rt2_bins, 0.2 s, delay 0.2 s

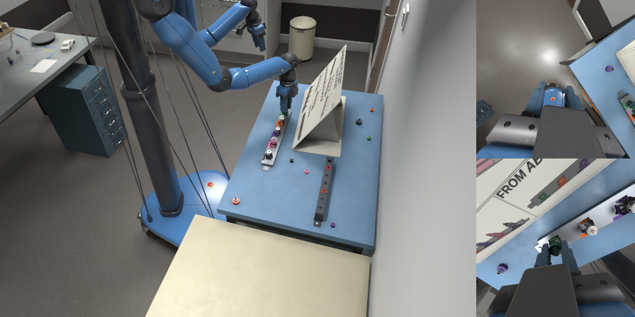R 489 57 104, -1 0 -100, -60 -80 1, 24. L 377 378 229, 22 12 -97, 48 -88 0, 40. Base. Camera 370 -1219 1067, -6 70 -71, 100 4 -4

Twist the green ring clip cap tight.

0 128 128 128 128 128 128 255 128 128 128 128 128 128 145 128 128 128
